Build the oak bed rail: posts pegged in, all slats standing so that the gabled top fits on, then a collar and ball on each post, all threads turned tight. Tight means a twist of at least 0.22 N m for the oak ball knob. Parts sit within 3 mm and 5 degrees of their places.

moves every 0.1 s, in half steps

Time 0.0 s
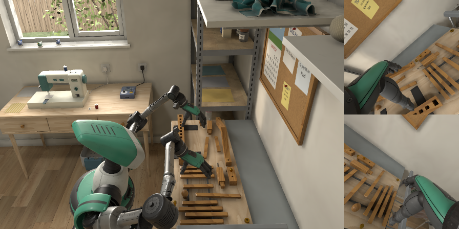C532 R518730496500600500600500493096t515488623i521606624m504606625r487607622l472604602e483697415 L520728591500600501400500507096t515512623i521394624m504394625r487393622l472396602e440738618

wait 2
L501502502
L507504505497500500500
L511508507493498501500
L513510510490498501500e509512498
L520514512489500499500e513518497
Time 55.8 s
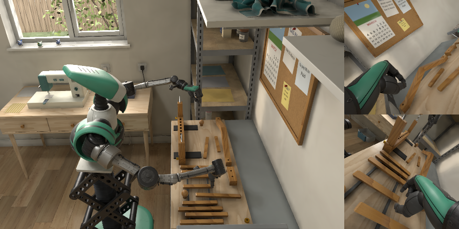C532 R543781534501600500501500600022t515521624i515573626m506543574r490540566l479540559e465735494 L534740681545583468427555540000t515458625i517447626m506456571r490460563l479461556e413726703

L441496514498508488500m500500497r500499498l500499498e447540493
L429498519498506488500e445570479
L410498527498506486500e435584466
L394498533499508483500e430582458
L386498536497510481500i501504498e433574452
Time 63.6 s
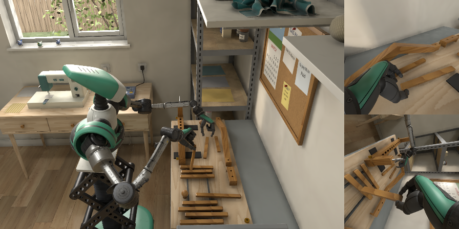C532 R520733553567574499501500600008t515529624i516561625m506544568r490541561l479541555e446732469 L548785648492587451401500516023t515480624i515427625m507457575r490460566l479461559e445748678

R519486599499498490500
R506496603501500492500
R495504605501500492500
R479510599501500492500
R466512590501500492500
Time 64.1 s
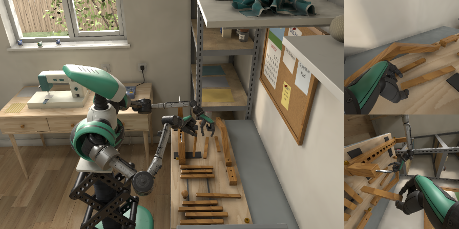C532 R521733580572569499500501600008t515529624i516561625m506544568r490541561l479541555e461735488 L548785649492587451401500516023t515480624i515427625m507457575r490460566l479461559e444748678

R456514575502500493500
R447514561500500494500
R445514544499500496500
R448514531500498497500
R456512516
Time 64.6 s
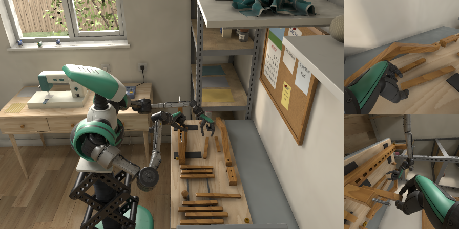C532 R509736595576566500500500600008t515529624i516561625m506544568r490541561l479541555e464739497 L548785649492587451401500516023t515480624i515427625m507457575r490460566l479461559e445748678

R465510509
R476506502
R484502500500500500500
hold
R497500500
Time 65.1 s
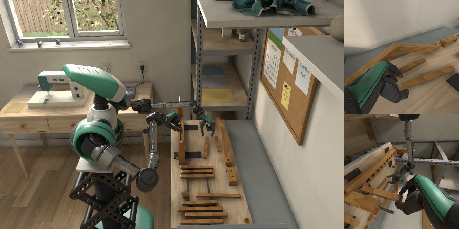C532 R503738596576565500500500600008t515529624i516561625m506544568r490541561l479541555e463741498 L548785649492587451401500516023t515480624i515427625m507457575r490460566l479461559e445748678

hold
R500500500
hold
Rt501505499r500501499
hold
